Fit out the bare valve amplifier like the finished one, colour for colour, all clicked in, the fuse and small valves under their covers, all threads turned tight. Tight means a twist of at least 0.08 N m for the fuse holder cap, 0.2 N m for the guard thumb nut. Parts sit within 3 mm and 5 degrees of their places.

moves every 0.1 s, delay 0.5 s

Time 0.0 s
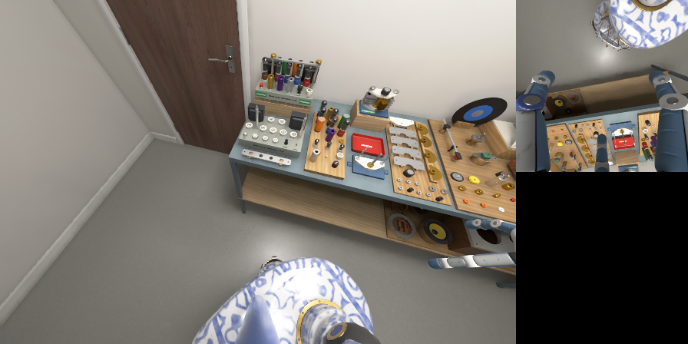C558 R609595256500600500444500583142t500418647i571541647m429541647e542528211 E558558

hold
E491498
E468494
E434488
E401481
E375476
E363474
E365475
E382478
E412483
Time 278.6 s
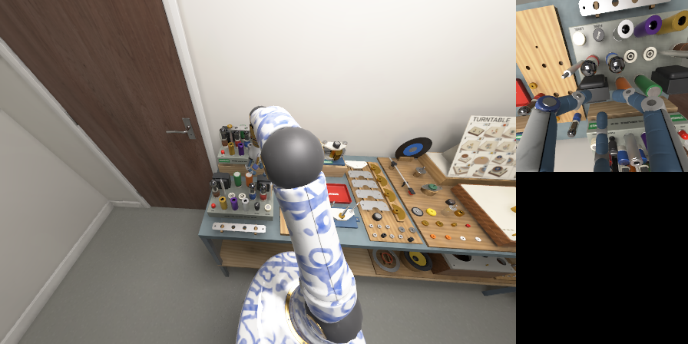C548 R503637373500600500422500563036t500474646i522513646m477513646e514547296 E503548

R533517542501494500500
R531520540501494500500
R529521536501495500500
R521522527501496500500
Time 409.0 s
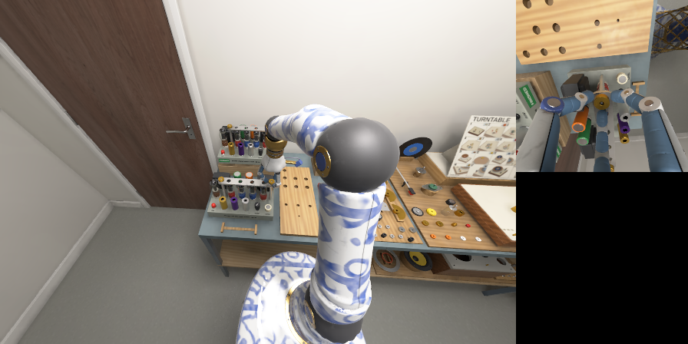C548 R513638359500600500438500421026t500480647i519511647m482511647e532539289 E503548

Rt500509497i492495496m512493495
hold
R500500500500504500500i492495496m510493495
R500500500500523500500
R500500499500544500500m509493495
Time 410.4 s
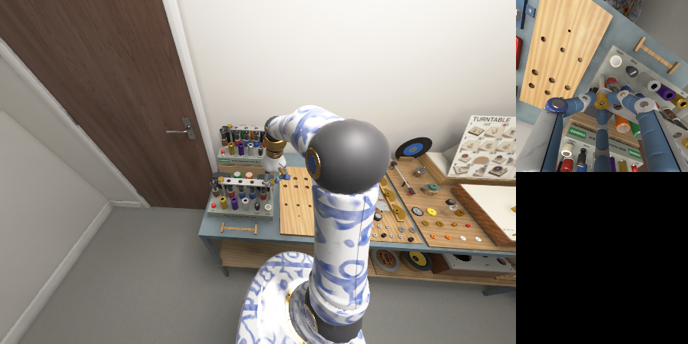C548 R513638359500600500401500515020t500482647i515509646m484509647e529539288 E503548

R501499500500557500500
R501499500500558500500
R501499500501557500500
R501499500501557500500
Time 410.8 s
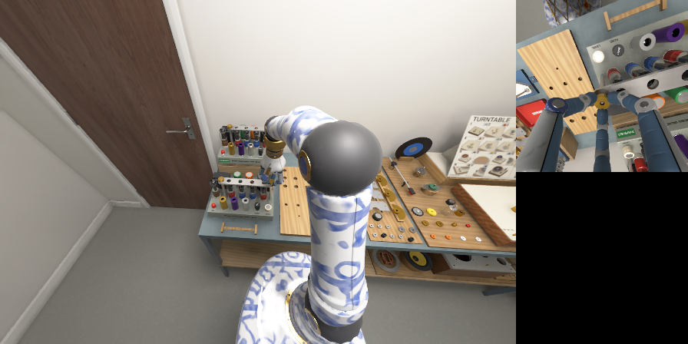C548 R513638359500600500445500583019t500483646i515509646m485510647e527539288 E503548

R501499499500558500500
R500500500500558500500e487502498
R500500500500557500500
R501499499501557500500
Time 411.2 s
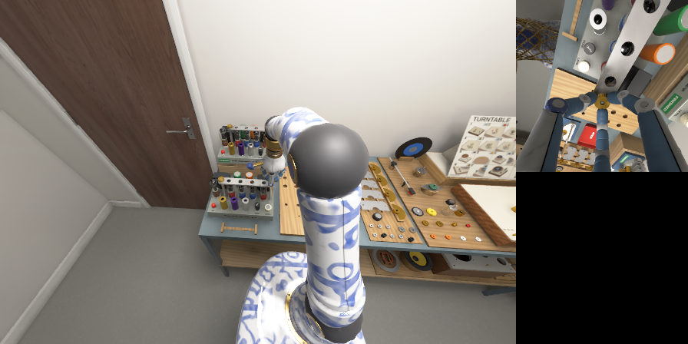C548 R513638359500600500525500597019t500483646i516509646m485509647e523540287 E503548

R501499500501557500500i487494493m511491493
R501499500500558500500
R500499500500553500500
R500499499500534500500
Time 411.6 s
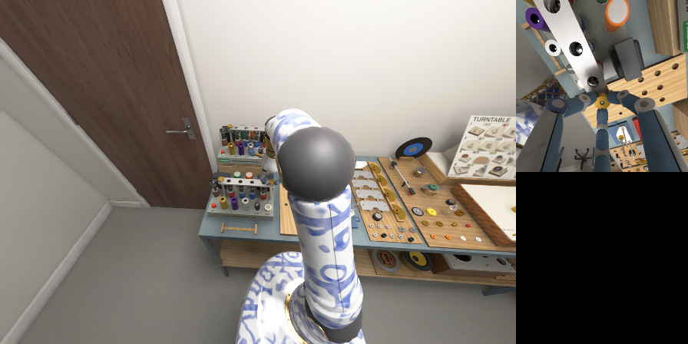C548 R513639359500600500589500546019t500483647i516508646m485509647e519540286 E503548

hold
R500499499500502500500t500509496i490495495m510493494
Rt500510496i489495494m511492494
Rt500508497i491496496m509494496
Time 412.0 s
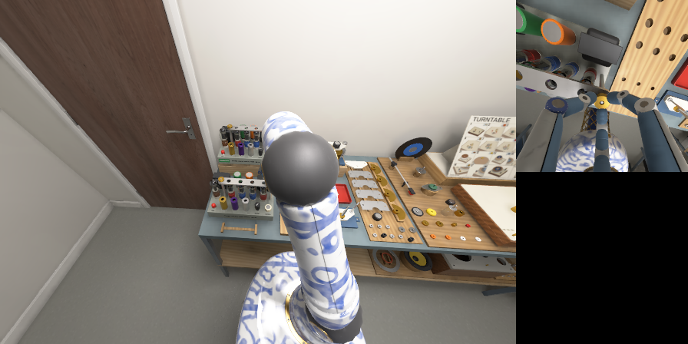C548 R513638359500600500594500466019t500482647i515508646m485509647e514542285 E503548

R501500500t500503499i497498499m503498499
Rt500499500i501500500m499500500
Ri501501500m499501500
Rt500498500i502501500m499501500
Rt500498499m498501499
Rt500496499i504502500m496502499
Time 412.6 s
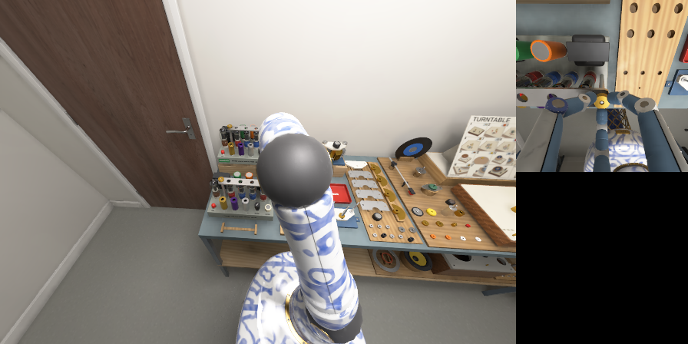C548 R513639359500600500585500447020t500482647i515509646m484509647e512542285 E503548

Ri503502500
hold
Rm499501500
R500499500500496500500i501501500
R500499500500477500500
R500500500500456500500
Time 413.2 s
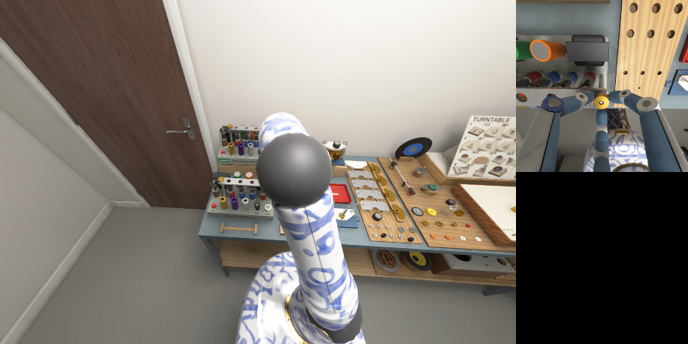C548 R513639359500600500585500447029t500477646i519511646m480511646e512542285 E503548

R501500500500445500500e509498501
R500500500500443500500
R499500500500442500500
R501500500500443499500
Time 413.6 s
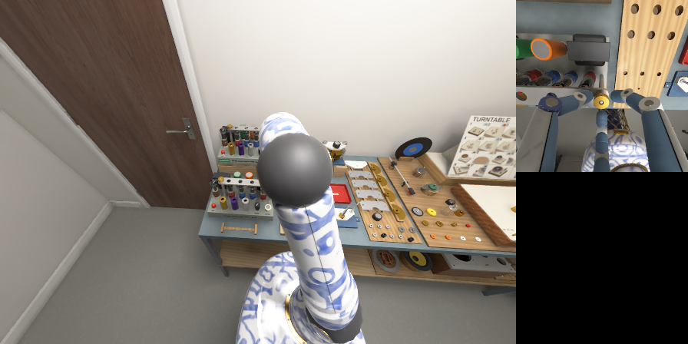C548 R513638359500600500588500452032t500476646i520512646m479512646e513542285 E503548

R501499500500443500500
R500499500499443500500
R500500500499443500500
R500500500500443500500
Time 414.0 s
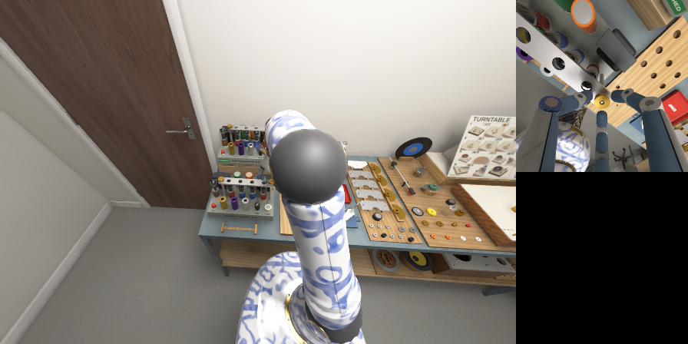C548 R513638359500600500596500529032t500476646i521512646m479512646e517541286 E503548

R500500500500443500500
R500500500500443500500
R500500500500443500500
R500500500499443500500
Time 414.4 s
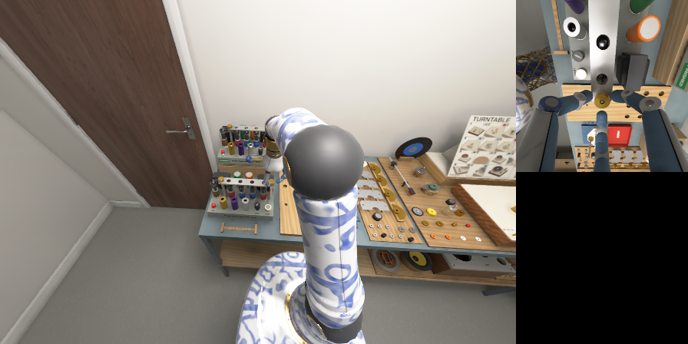C548 R513638359500600500543500590032t500476646i521512646m479512646e521540287 E503548

R500500500499443500500
R500500500500443500500e503499501
R500500499500442500500
R500500499500442500500
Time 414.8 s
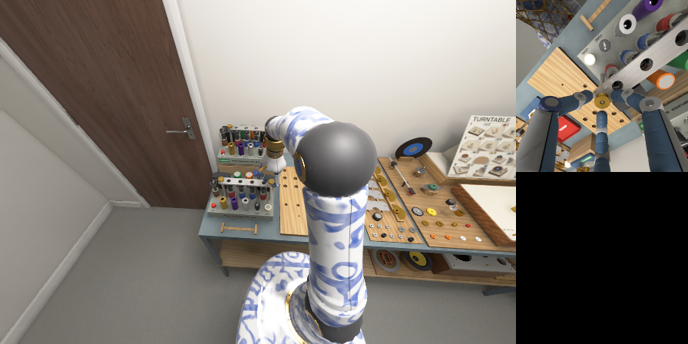C548 R513638359500600500461500592032t500476646i521512646m479512646e525539287 E503548

R500500501500443500500
R500499501500443500500
R500499500500443500500
R500500499500447500500
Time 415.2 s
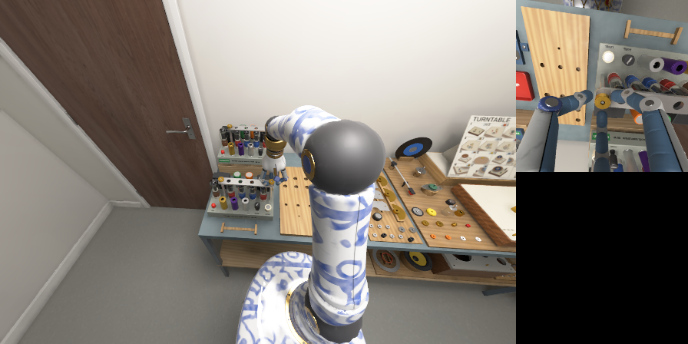C548 R513639359500600500403500523032t500476646i521512646m479512646e528539288 E503548

R500500499500466500500
R500500500
R500500500500498500500
Rt500502500i498499500m502499500
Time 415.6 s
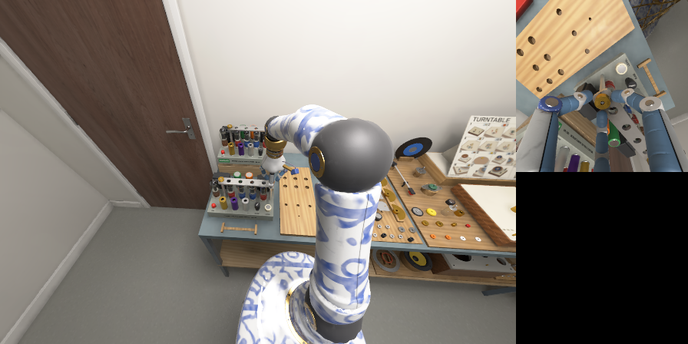C548 R513638359500600500412500452032t500476646i521512646m479512646e530539289 E503548

Rt500504500i496498500m504498500
R500499500t500504500
Rt500504500i496498500m504498500
Rt500504500i496497500m504498500
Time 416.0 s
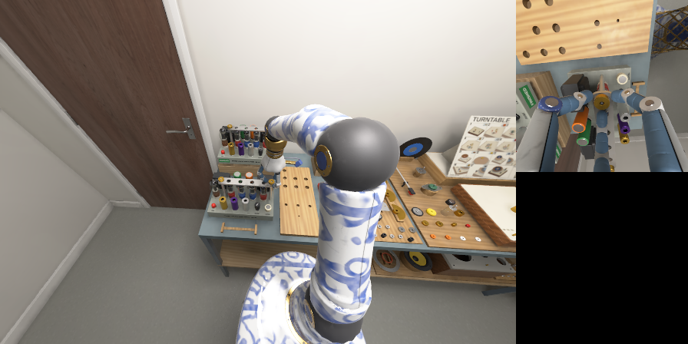C548 R513639359500600500438500421032t500476646i521512646m479512646e532539289 E503548

Rt500504500i496497500m500500501
Rt500501500i499499499m502499499
Rt500504498i494497497m507496497
Rt500506497i491495495m510494495
hold
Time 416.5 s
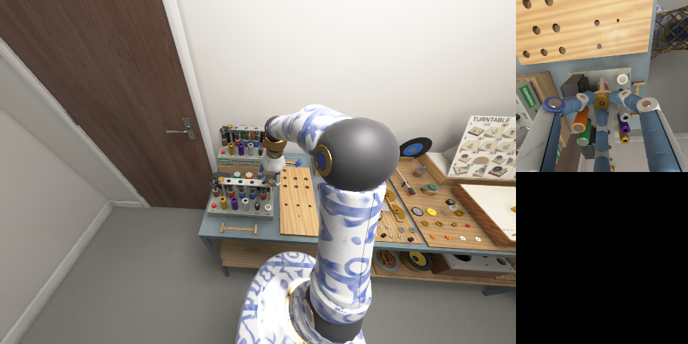C548 R513638359500600500438500421023t500481646i517510647m483510647e532539289 E503548

R500500500500504500500i492496496
R500500500500523500500
R500500500500544500500
R500500500500555500500t500506497i491497496
R501500500500557500500t500507497i490496495m509493495
R501500500500557500500t500508496i488496494m511492494
R500500500500558500500i488495494e490501497
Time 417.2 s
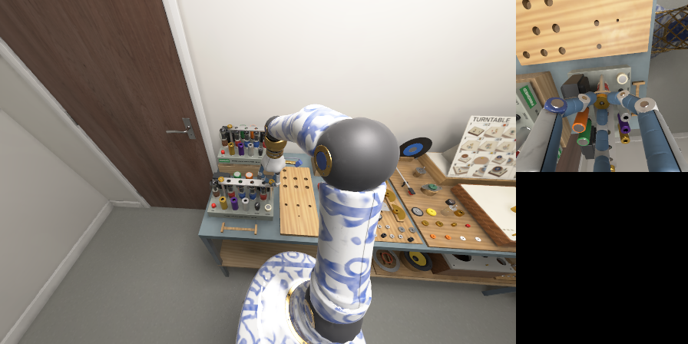C548 R513638359500600500434500425020t500482646i516509646m484510646e532539289 E503548

R500500500500557500500
R500500500500557500500m511491494
R501500500500557500500
R501500500500557500500
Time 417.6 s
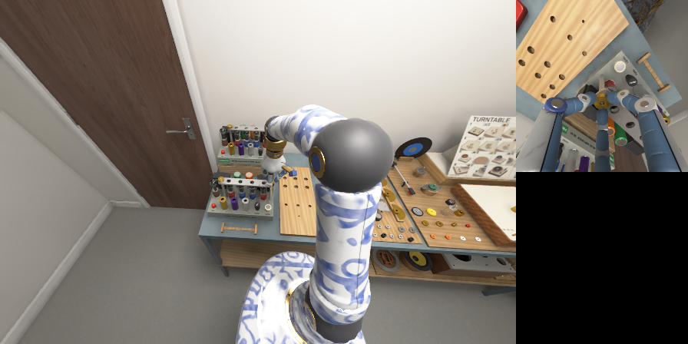C548 R513639359500600500400500494020t500482646i516508646m484510646e530539289 E503548

R501500500500557500500
R501500500500557500500
R500500500500557500500i487496494m510492494
R500499500500558500500
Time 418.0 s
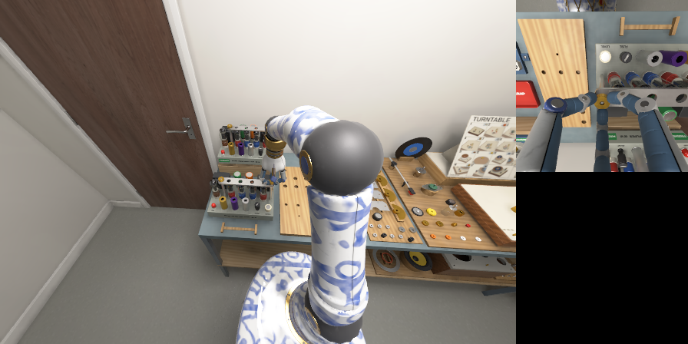C548 R513638359500600500422500562020t500483646i516508646m485510646e527539288 E503548

R501499500500557500500
R501500500500557500500e488502497
R500501500500558500500t500505498i493499498m504496498
R499503499500557500500t500500501i497498499m502499499
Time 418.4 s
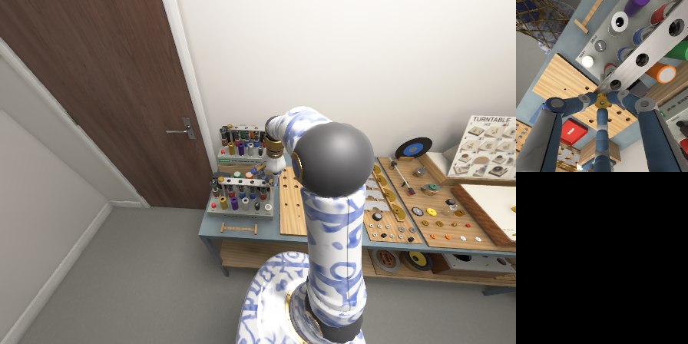C548 R513638359500600500493500600019t500482646i516508646m485509646e524539287 E503548

R499503499500557500500i496497498m504499498
R500503500500557499500t500501500i495496498m505498498
R500503500500558499500t500502499i493496497m506497497
R500503500500554500500t500503499i492495496m507496497
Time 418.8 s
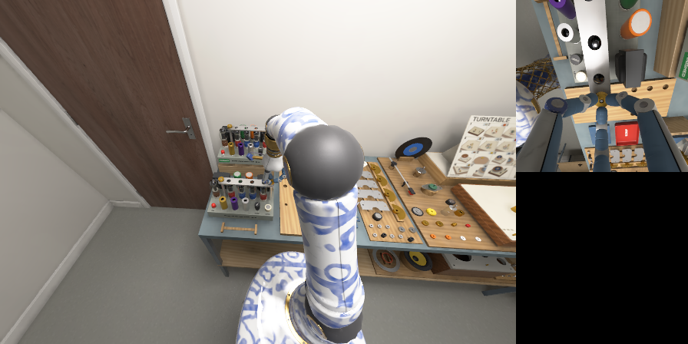C548 R513638359499600500570500571011t500487644i512507644m488506644e520540287 E503548

R500503501500534500500
hold
hold
R500503501
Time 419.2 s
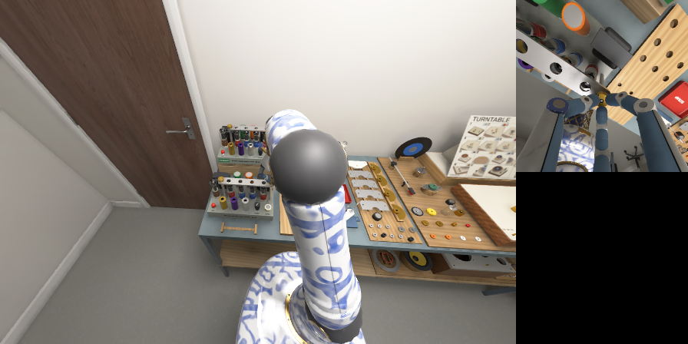C548 R513638359500600500600500496011t500487644i512507645m488506644e516541286 E503548

R500502501
R500500501
R500498501
Rt500500499i496497498m503499498
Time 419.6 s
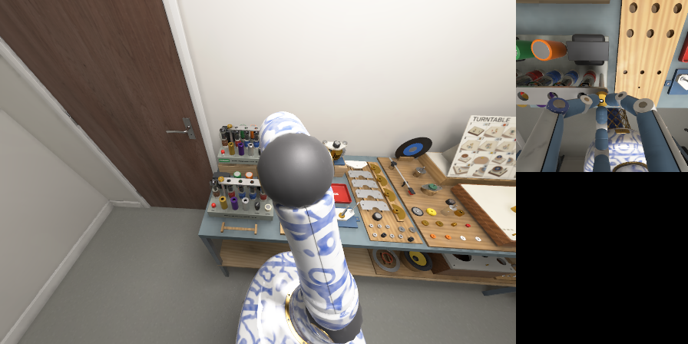C548 R513638359500600500585500447011t500487644i512507645m488506644e513542285 E503548

Rt500494501i504502500m497503500
Rt500489503i509504502m492505502
R500499500t500490503i510505502m491506502
Ri507504502m493504502
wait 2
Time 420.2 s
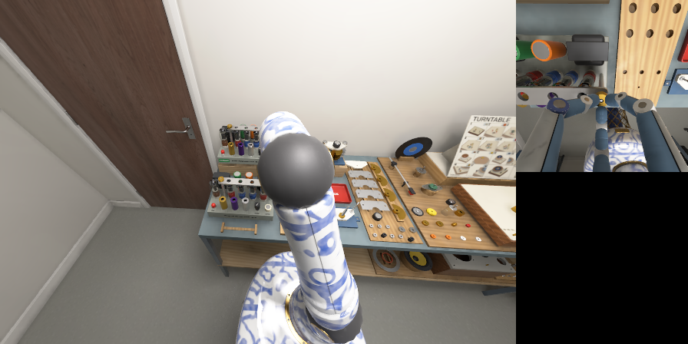C548 R513637359500600500585500447012t500486644i511507645m487507645e513542285 E503548

R500500500500496500500
R500500500500477500500
R500500500500456500500
R501499500500445500500
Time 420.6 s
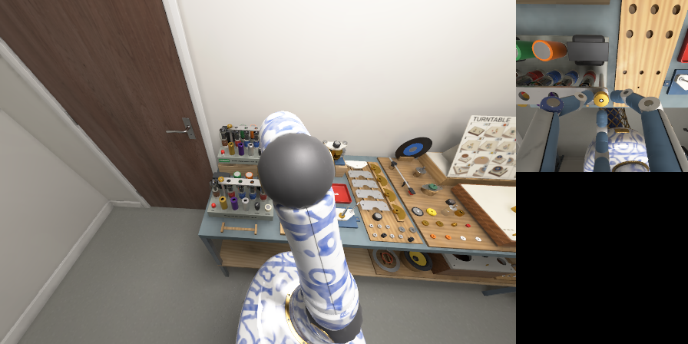C548 R513637359500600500585500447031t500477647i520512646m480512647e513542285 E503548

R500499500500443500500e509497501
R500500500500443500500
R500500500499443500500
R501500500499443500500
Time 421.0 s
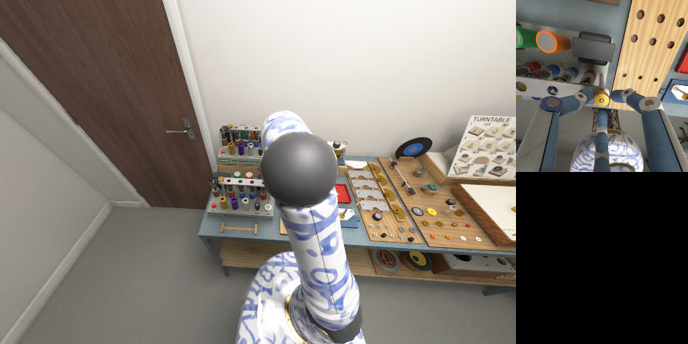C548 R513637359500600500595500468032t500476647i521512647m479512647e514541285 E503548

R500500500500443500500
R500500500500443500500
R500500500500443500500
R500500500500443500500
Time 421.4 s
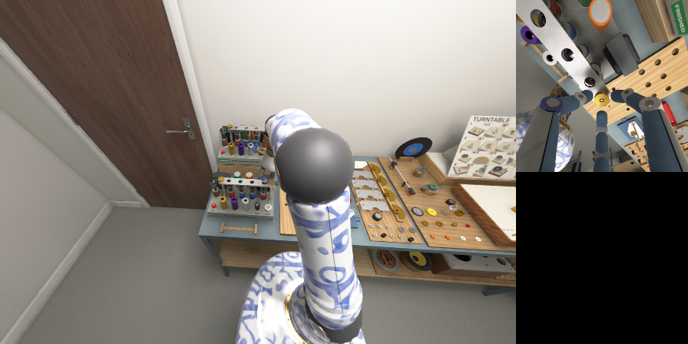C548 R513637359500600500588500548032t500476647i521512647m479512647e518540285 E503548

R500500500499443500500
R500500500499443500500
R500500500500443500500
R500499500500443500500e504499500
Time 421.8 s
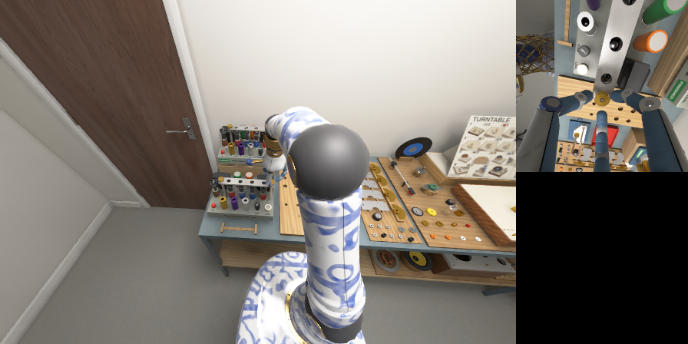C548 R513637359500600500523500597032t500476647i521512647m479512647e523539286 E503548

R500499499500443500500
R500500500500443500500
R501500500500443500500
R500500500500443500500
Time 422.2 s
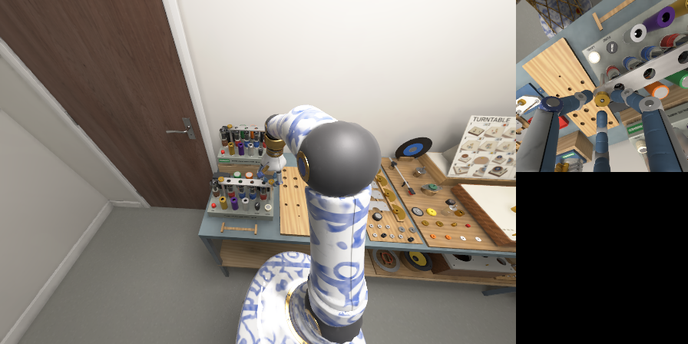C548 R513637359500600500443500582032t500476647i521512647m479512647e526539287 E503548

R500500500500443500500
R500500500500442499500
R500500500500446499500
R500500500500466500500
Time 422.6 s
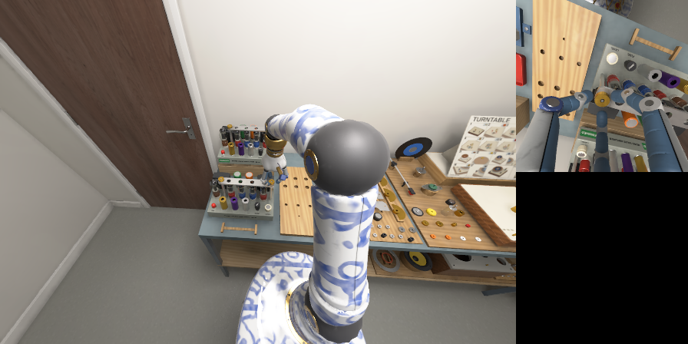C548 R513637359500600500401500513032t500476647i521512647m479512647e528539288 E503548

R500500500500487500500
R500499500500498500500
hold
R500500500
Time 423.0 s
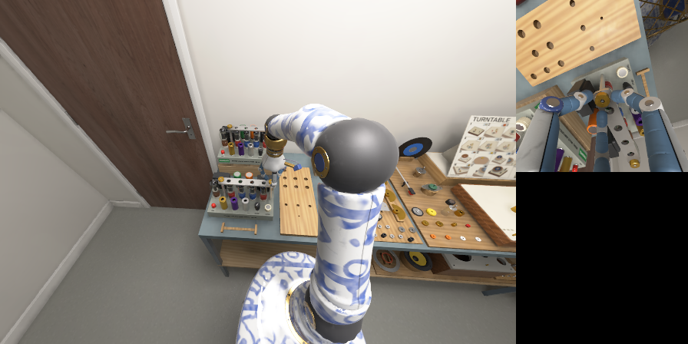C548 R513637359500600500424500435032t500476647i521512647m479512647e531539289 E503548

R500503499
R500505499t500503500i497498500m503499500
R500504500t500506500i496497500m505497500
Ri495497500
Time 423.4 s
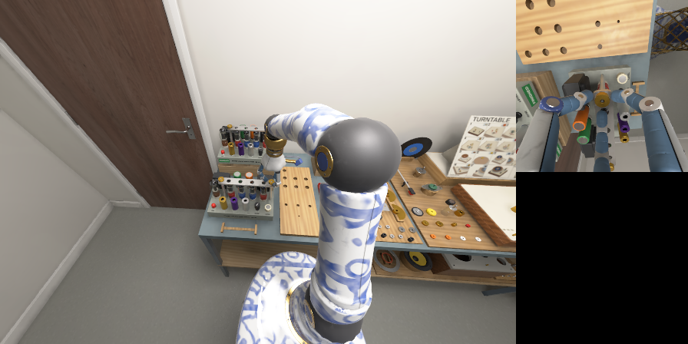C548 R513637359500600500439500421032t500476647i521512647m479512647e532539289 E503548

Rt500506500i495497500m505497500
Ri495498500m501499500
Rt500502499i498499499m502499499
Rt500505497i494497496m507496496
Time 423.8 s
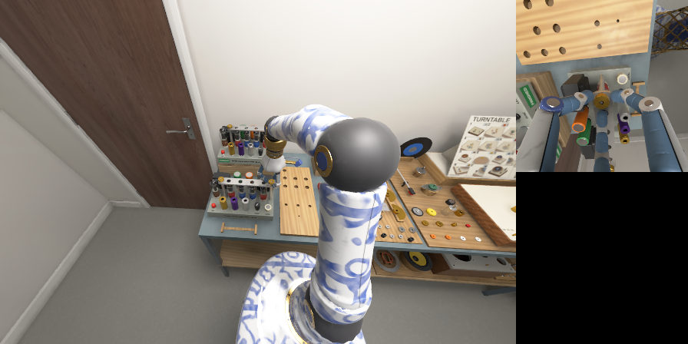C548 R513638359500600500438500421030t500478647i520511647m480512647e532539289 E503548

Rt500509495i490494494m512493494
R500500500500504500500t500508496i491495495m510494495
R500499500500523500500t500507497
R500499500500544500500
R500499500500555500500t500507497i491495496e491500497
R500499500500557500500t500508497i489494495m510493495
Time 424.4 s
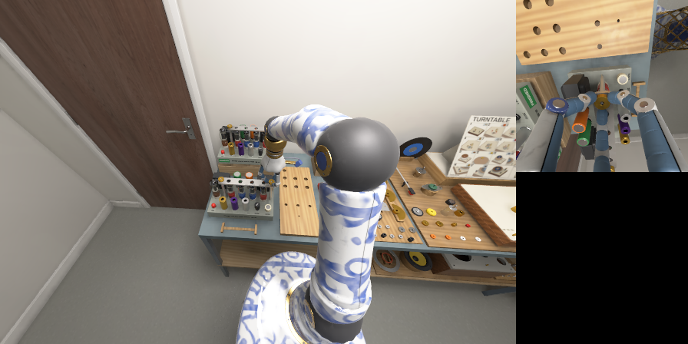C548 R513639359500600500438500421021t500482647i516509647m483510647e532539289 E503548

R500499500500558500500t500509496i488494494m511492494
R500500500501557500500t500510496i487494494m512491494
R500500500501557500500
R501499500500557500500
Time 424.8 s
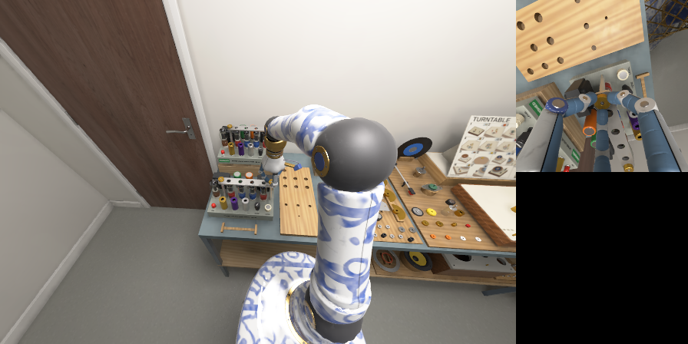C548 R513639359500600500416500445020t500483646i516509646m484510646e531539289 E503548

R501499500500558500500
R501500500500558500500
R501500500500557500500
R500499500500557500500e489501498
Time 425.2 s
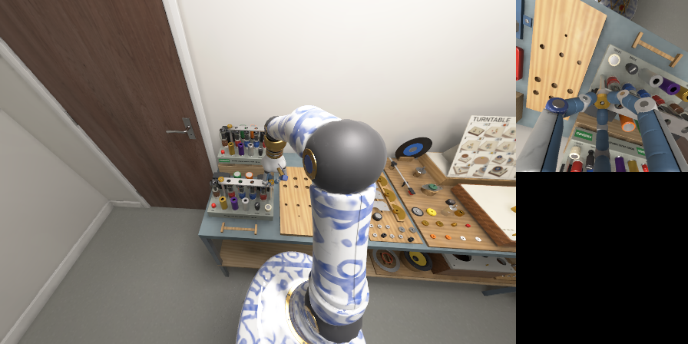C548 R513639359500600500406500535019t500483647i516508646m485509646e527539288 E503548

R500499500501557500500
R501499500501557500500
R501500500501557500500
R501500500500557500500
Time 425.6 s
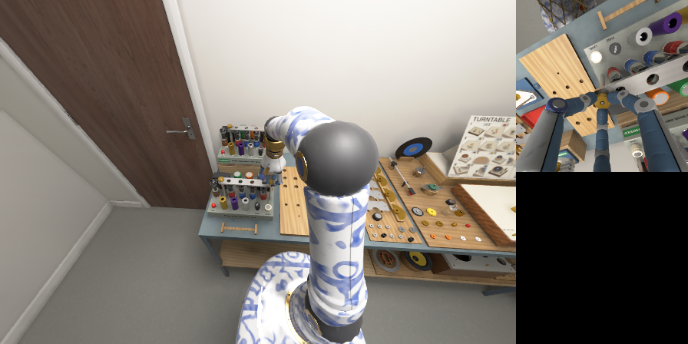C548 R513639359500600500454500589019t500483647i516508647m485509647e525539288 E503548

R501499500500558500500
R501499500500558500500
R501499500501557500500e487503497
R501500500501557500500
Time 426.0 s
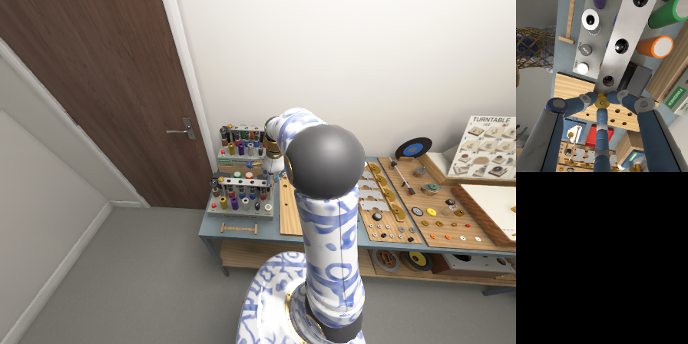C548 R513639359500600500535500594019t500483647i516508647m485509647e521540287 E503548

R501500500500557500500
R501499500500553500500
R500499500500534500500
hold
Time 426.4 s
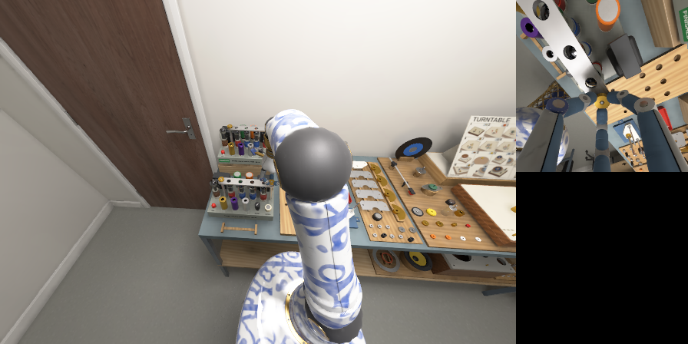C548 R513639359500600500593500536019t500482647i516508646m485509647e518541286 E503548

R501500500500502500500
hold
Rt500509496i491496495m509494495
Rt500503499i497499499m503498499
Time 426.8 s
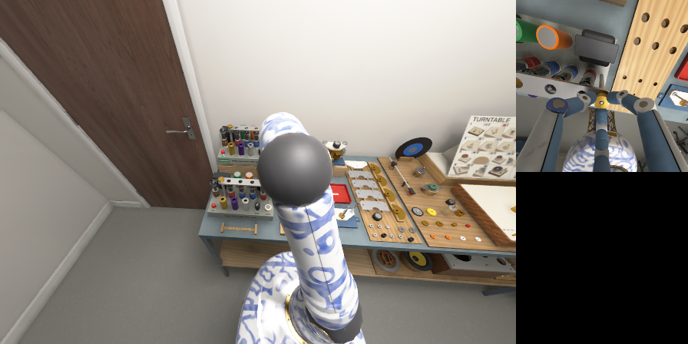C548 R513639359500600500591500458019t500482647i515508646m484508647e512542285 E503548

R500499499t500499500i501500500m500501500
Rt500499500i501501500m499501500
Rt500498500i501501500m499501500
Rt500498500i502501500m498501500
